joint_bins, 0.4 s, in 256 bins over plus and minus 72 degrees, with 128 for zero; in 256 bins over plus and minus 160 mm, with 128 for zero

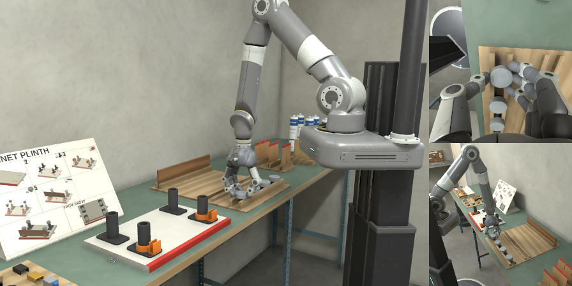R joints 45 38 2 134 -12 9 1, 324 -247 53, 0 0 -100, 80 -61 0, 44, tips 0 -32 176, 30 23 177, 0 35 179, -30 24 177. Torso joints 918. Base. Camera 512 1193 535, -5 -98 -20, -100 5 1

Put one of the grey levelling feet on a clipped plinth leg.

132 112 133 131 124 143 123 48 128 127 128 128 128 128 128 128 128 128 129 128 128 128 128 128
